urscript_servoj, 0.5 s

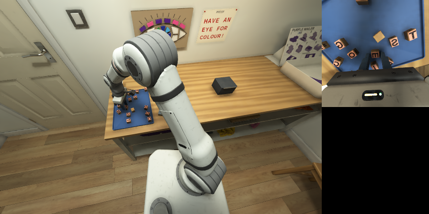R joints -48 33 100 0 47 143, 428 403 35, 1 0 -100, -100 9 -1, 32. Torso joints 397. Camera -3 153 620, 59 2 -80, 3 -100 0
servoj([-0.8325, 0.5726, 1.7478, -0.0068, 0.8169, 2.4954])
rq_move(181)
set_torso([0.397])

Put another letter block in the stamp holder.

servoj([-0.8323, 0.5772, 1.7512, -0.0069, 0.8081, 2.4952])
rq_move(255)
